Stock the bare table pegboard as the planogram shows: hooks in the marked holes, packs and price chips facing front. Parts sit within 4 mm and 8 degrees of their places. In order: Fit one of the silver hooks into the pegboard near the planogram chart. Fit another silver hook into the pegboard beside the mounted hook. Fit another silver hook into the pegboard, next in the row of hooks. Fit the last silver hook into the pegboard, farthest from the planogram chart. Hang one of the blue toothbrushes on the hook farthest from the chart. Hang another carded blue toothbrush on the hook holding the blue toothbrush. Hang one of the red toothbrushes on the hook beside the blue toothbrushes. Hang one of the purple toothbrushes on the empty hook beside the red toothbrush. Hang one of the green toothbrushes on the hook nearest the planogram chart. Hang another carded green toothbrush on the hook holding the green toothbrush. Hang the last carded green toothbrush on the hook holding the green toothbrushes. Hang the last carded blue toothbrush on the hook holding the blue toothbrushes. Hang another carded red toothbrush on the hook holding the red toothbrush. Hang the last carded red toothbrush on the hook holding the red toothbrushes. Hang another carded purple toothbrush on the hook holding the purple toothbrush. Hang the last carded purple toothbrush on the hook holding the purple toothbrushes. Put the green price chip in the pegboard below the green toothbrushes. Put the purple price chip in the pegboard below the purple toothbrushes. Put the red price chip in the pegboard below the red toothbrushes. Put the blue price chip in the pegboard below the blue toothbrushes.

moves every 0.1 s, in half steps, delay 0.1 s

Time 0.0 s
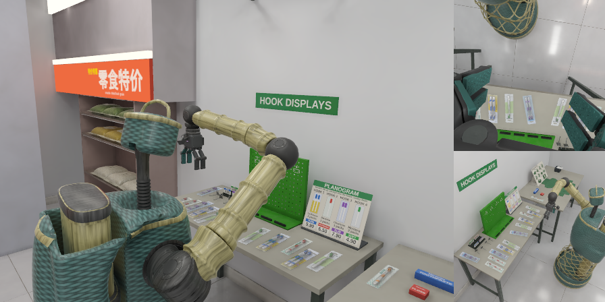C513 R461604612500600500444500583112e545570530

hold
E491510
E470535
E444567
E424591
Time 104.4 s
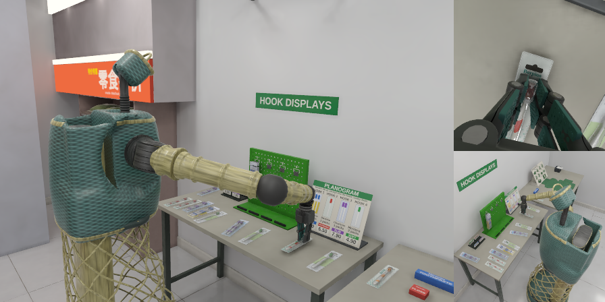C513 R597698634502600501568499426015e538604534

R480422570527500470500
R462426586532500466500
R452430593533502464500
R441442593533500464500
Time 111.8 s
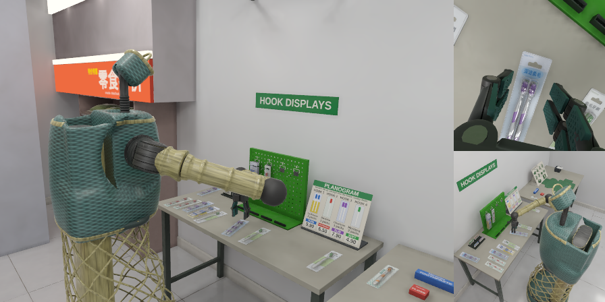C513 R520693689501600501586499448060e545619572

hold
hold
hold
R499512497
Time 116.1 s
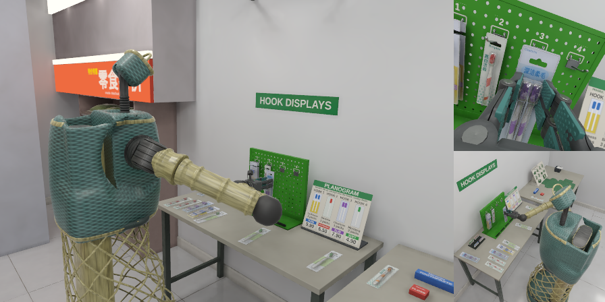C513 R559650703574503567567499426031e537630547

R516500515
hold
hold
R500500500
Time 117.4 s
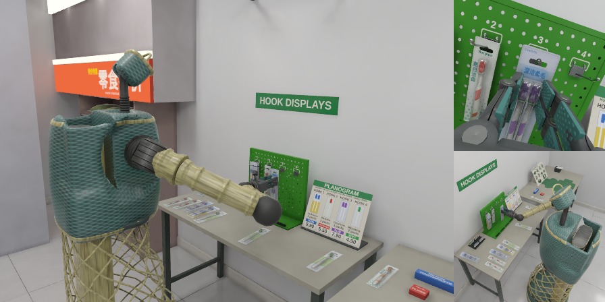C513 R567650709575497567567500425031e537633553

R517504518
R525504524
R530504527
R527502525
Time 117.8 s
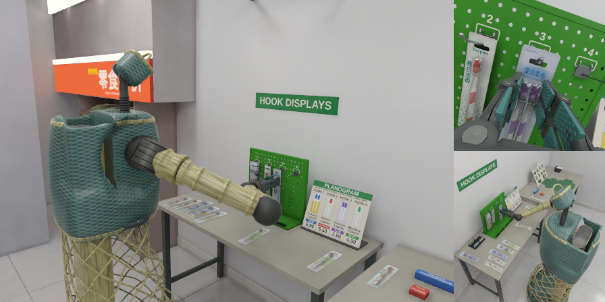C513 R572651714574497567567500425031e538633558

R518500519
hold
R501498503
hold
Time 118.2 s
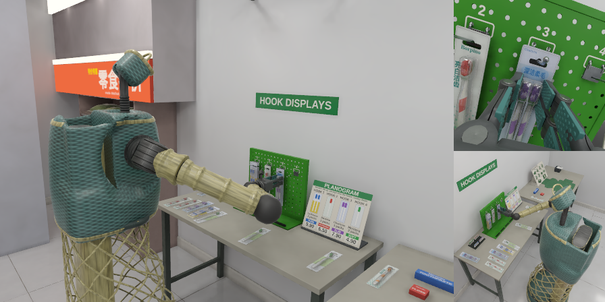C513 R575651717574497567567500425031e539633560

hold
R501502503
R504502505
R506502506501500498500
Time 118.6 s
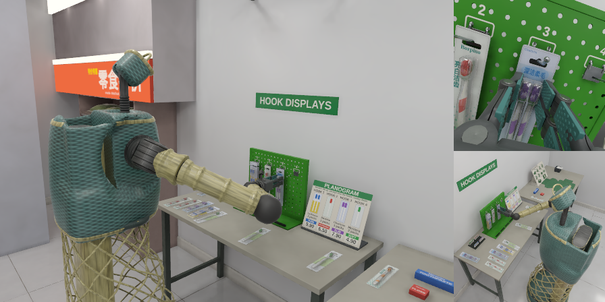C513 R576651717574497567567500425031e539633561

R504502505
R502500504
R499498502500500500520
hold
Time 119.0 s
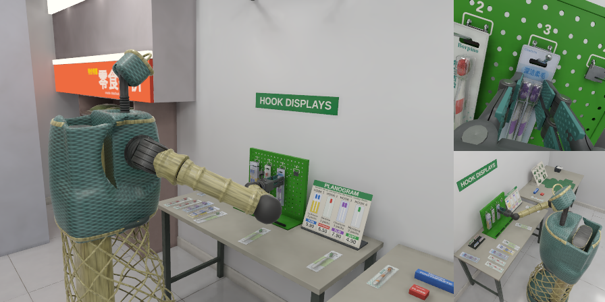C513 R576651718574496567567500425031e539634561

hold
R500500500
hold
hold
hold
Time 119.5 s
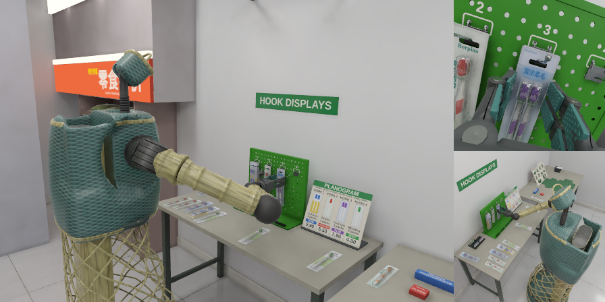C513 R576651718574496567567500425051e539634561

R488500489
R472500477
R454502457499500502500e490500460
R442506442495500504500e488496446
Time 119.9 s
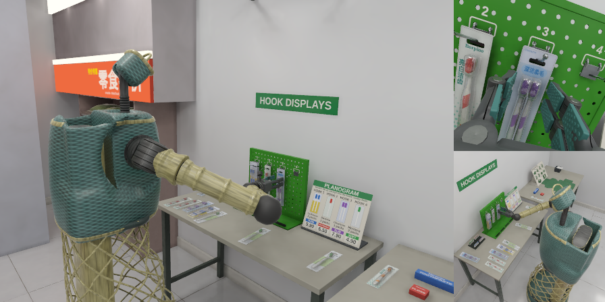C513 R571652713574497567567500425051e538634556

R448516437487500513500e490482443
R464528442477500521494
R479540448468500529500
R487546451464500536500
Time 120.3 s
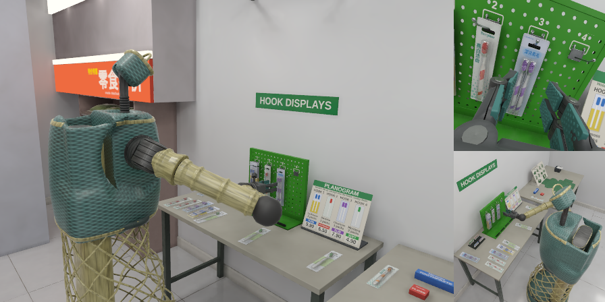C513 R562657701574513566567498426045e537630547

R488546449462500539500
R488548449460498538500
R485548450460498538500
R484548451462498539500e503462488
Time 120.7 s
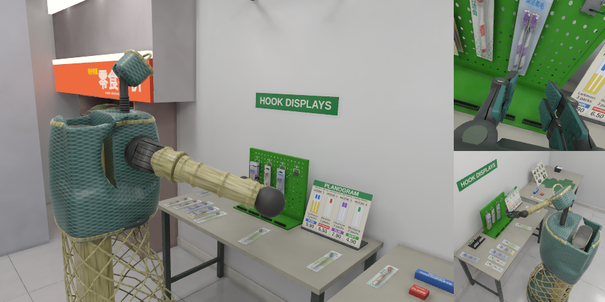C513 R560667690565550557568496427045e538618540

R484548451462498539500
R483548450462498539500
R480546451462498539500
R479546452461496541500
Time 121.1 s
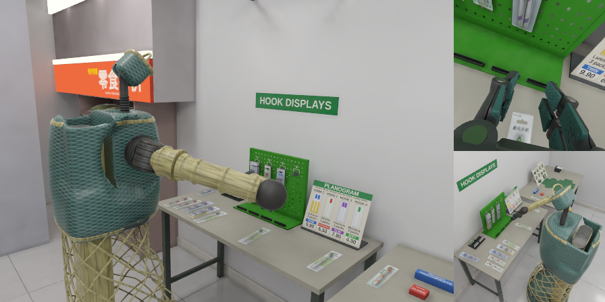C513 R555679677542583537571496429045e539609538

R478546454461496541500e509490518
R475544455462496539500
R474544456463496538500
R473538461467498536500
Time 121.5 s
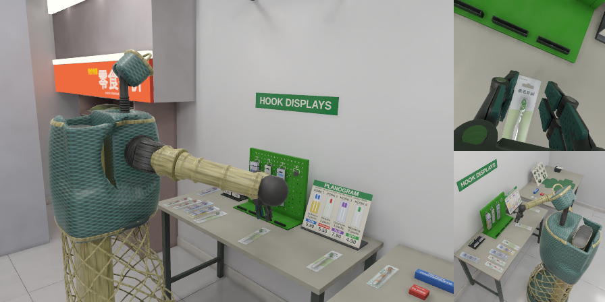C513 R551688668518597516574498433045e540607541

R479528474475498527500
R487518484485498516500
R493508493492500509500
R498502499
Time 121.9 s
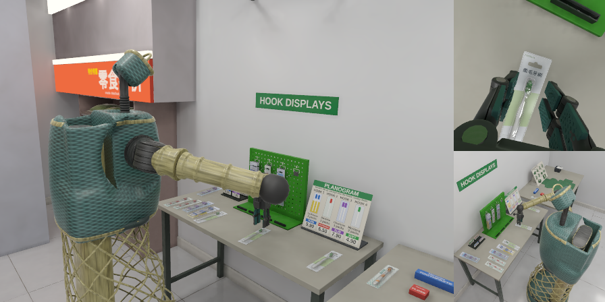C513 R547693663501600501575500434045e542607546

hold
hold
R497510498
R494524494499500497484
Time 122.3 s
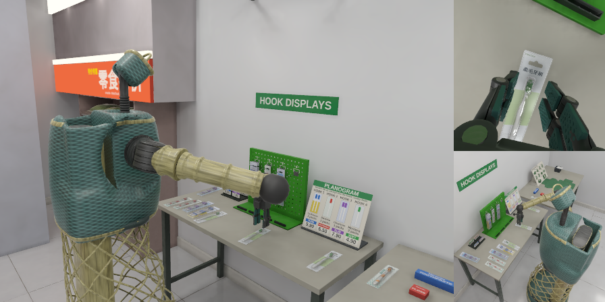C513 R547694663500600500575500434045e542608546

R494534494
R495536497e497518498
R497530498e497516501
R498520499e497514501
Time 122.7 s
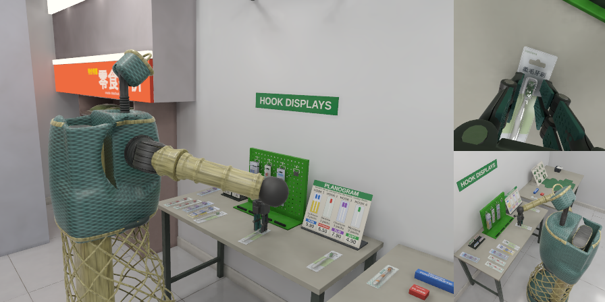C513 R546701662501600500575499434029e541610546

R500508500e499506502
hold
hold
R499498502500500500485
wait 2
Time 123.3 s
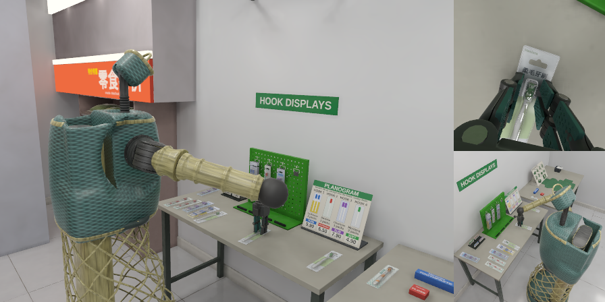C513 R546703662501600500575499434029e541612547

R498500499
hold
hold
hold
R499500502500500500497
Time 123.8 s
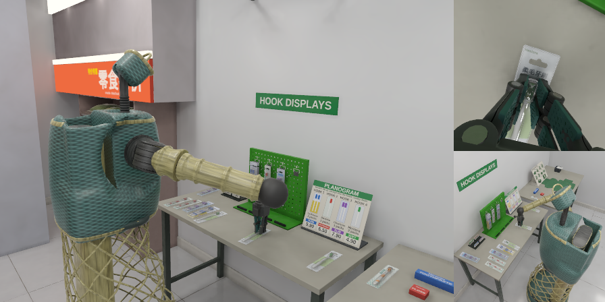C513 R546703661501600500575499434016e541612546

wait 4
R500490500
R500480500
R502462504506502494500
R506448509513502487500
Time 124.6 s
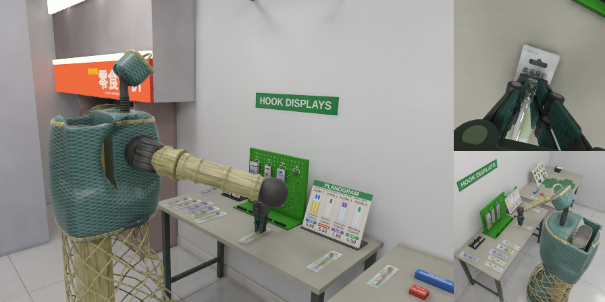C513 R546700662501600500575499434015e541610545

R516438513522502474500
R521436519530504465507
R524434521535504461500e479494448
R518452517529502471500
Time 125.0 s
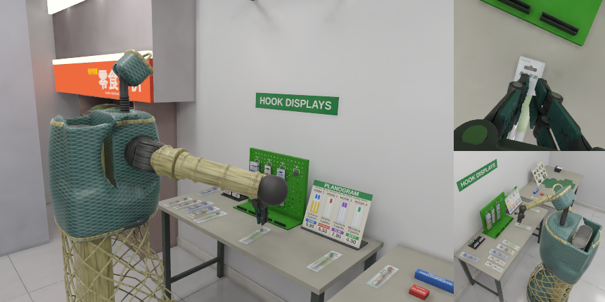C513 R549688664518597515573497432013e539606538

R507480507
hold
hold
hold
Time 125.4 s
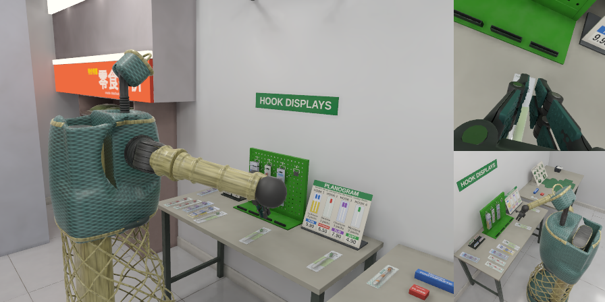C513 R551682667531591527572496431013e537606533

hold
R497504501495500504500
R496512499491498511532
R493524496483498518500
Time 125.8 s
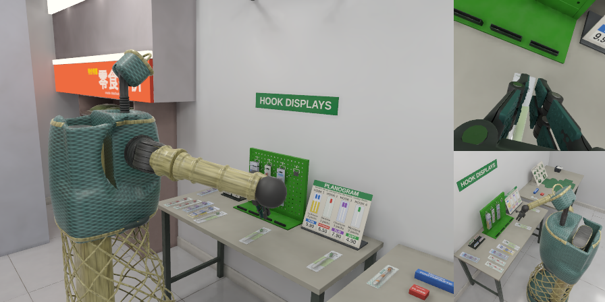C513 R551683666529592526572496431013e537606534

R490534493476498525500
R489536495473498530500
R490536493473496530500
R492526494480498523500
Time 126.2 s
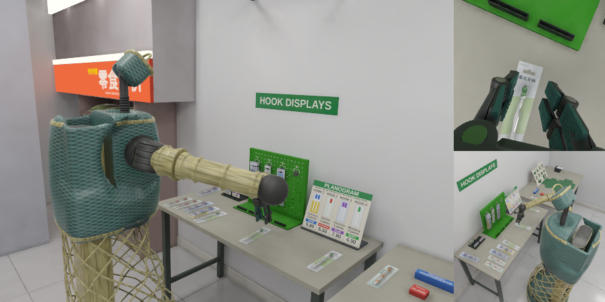C513 R549690665509599508574499433045e541607544

R494516498487500513500e506514523
R497506498494500506500e502508511
Re501502503
hold
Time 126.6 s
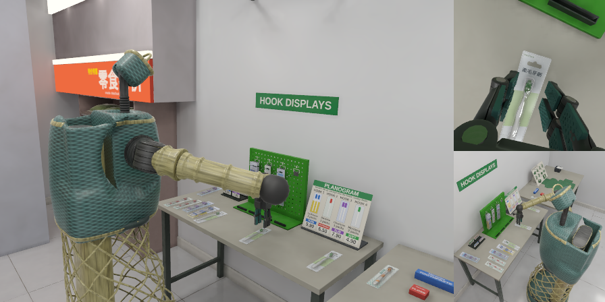C513 R548694664500600500574500433045e542608547

hold
R497510498
R493524496498498499484
R492534494
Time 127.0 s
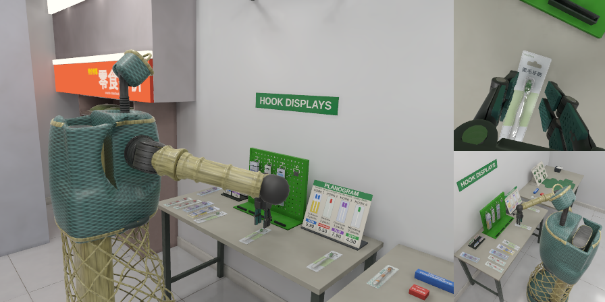C513 R548695664500600500575500433045e542609547

R493534496
R497528498
R498520499
hold
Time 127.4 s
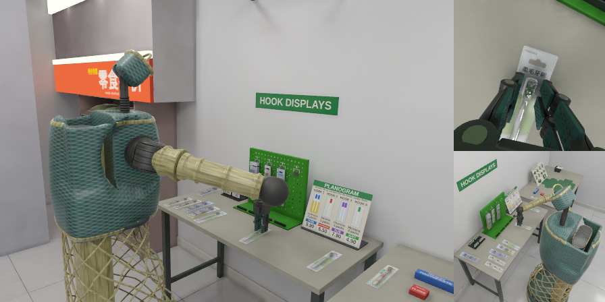C513 R547702663501600500575499434029e542611548

hold
R499498502500500500484
hold
hold
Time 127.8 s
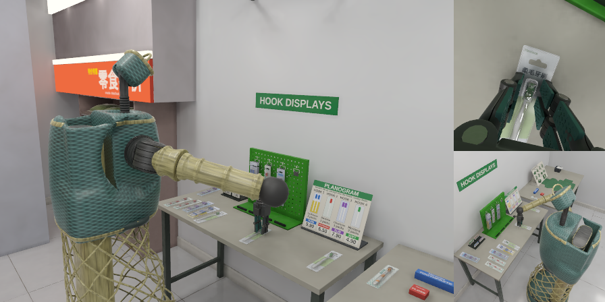C513 R547703663501600500575499434017e542611548

hold
hold
R498500499500500500497
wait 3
R499492502
R501480503
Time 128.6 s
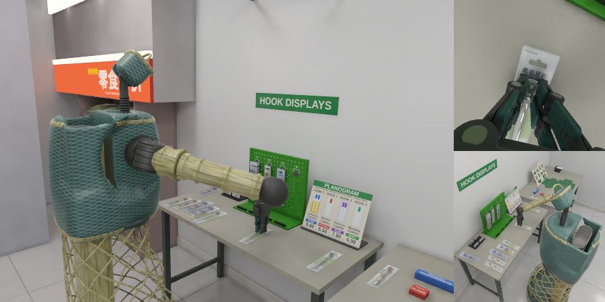C513 R547702663500600500575499434015e542611548

R502462504506502494500
R505446503512502486500e492484468
R512436508521502476500e487484455
R520434513532502466500e480486446
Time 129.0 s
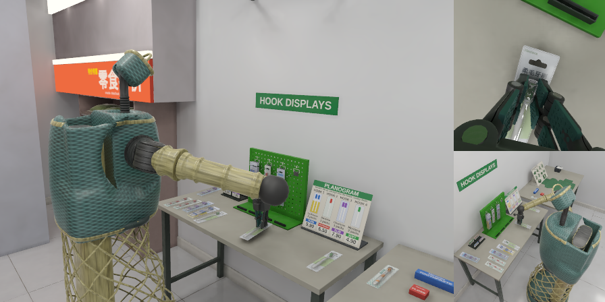C513 R548694663508600506574498433015e541608544

R526434519535504461500
R527436520538504461500
R531436523539502459500
R532436524539502459500
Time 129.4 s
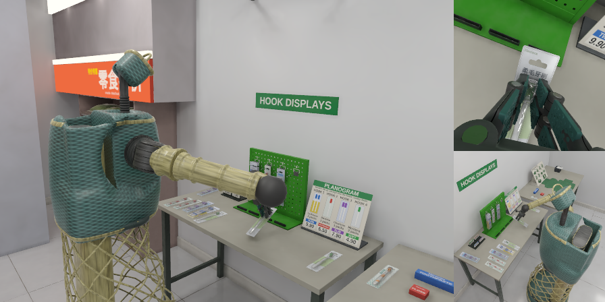C513 R554678668539585534571495430015e536605531

R534438525538502461500
R536442526538502461500e483518472
R536442529541502460500e484526477
R537444527541502460500e486532486
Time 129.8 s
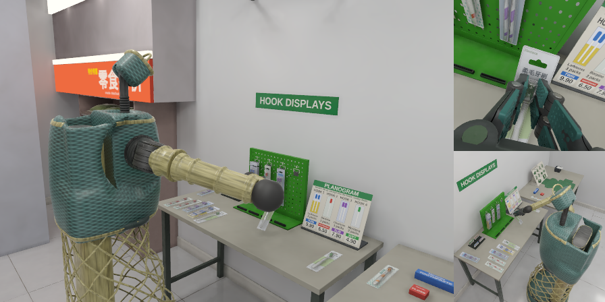C513 R562664674561558554569496427015e532608525

R541444529541502460500
R541448532541502460500
R543454536538502461500
R543464536536500464500
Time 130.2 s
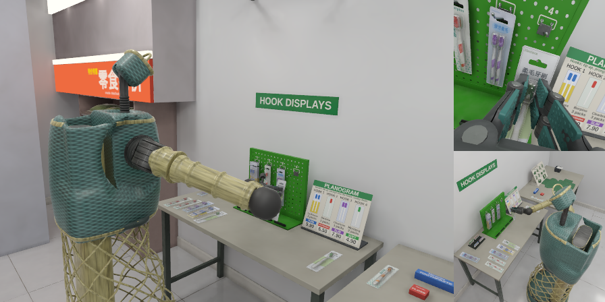C513 R572653680574520565566498425015e531616526

R541476537529500471500
R537486532519500479500
R525496524509500489500
R514500514
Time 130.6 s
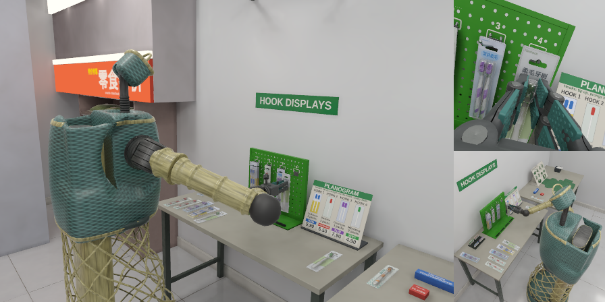C513 R579649687575499566566499425015e533623532

R506500506
hold
hold
hold
R504498505
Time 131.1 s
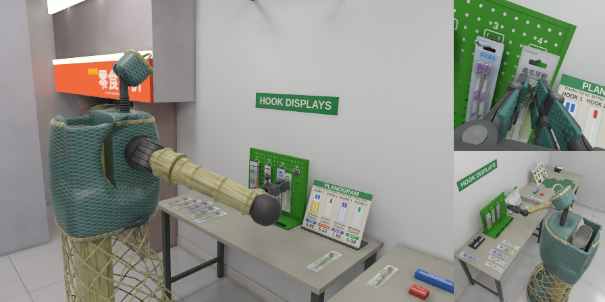C513 R580649688575498566566499425015e533623533

R506498509502502501500e502510508
R508498513e502512511
R510500514
R511500512
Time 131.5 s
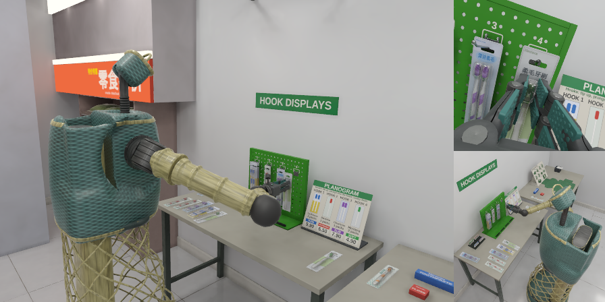C513 R582649689575498566566500425015e533624534

R511502512
R514504514
R517506518
R523506523
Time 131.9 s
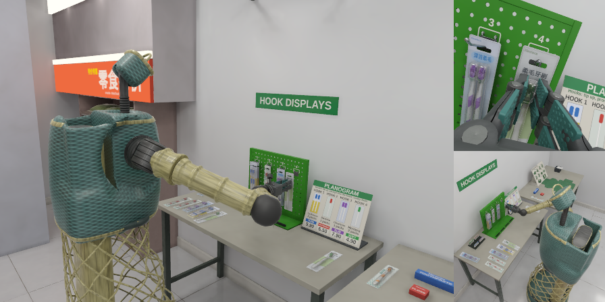C513 R585650692575498566566500425015e534625537

R530502527
R527500525
R521500519
R509500511
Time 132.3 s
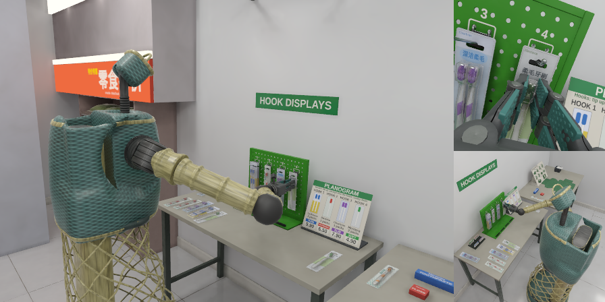C513 R591650698575498566566500425015e536626543

hold
hold
hold
R502500501501500498500
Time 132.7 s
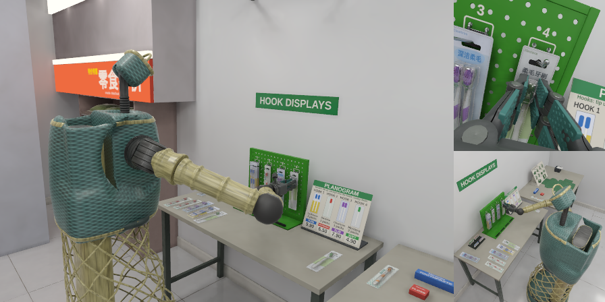C513 R592651699575498566566500425015e537626544

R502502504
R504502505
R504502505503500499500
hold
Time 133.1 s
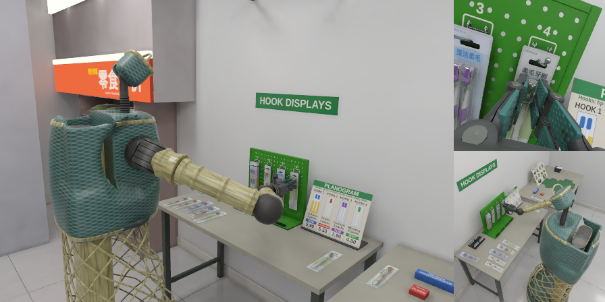C513 R593651699575497566566500425015e537627545

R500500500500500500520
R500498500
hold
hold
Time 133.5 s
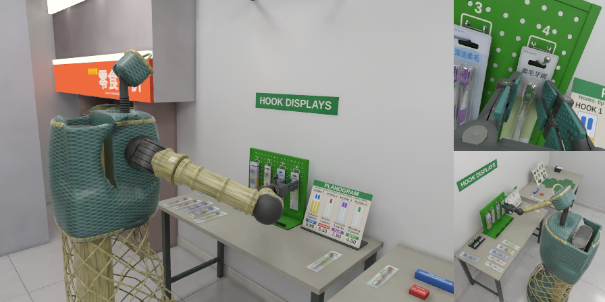C513 R593651699575497566566501425036e537627545

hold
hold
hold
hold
